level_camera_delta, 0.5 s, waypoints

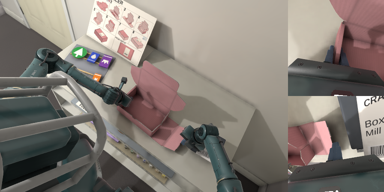R 277 923 320, -19 97 14, 75 24 -62, 0. L 4 942 567, 39 79 47, 78 0 -63, 16. Base. Camera 968, 8 85 52, 100 -9 0

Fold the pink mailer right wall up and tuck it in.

R474478534512501503538 L500509501502500499500 B500500500
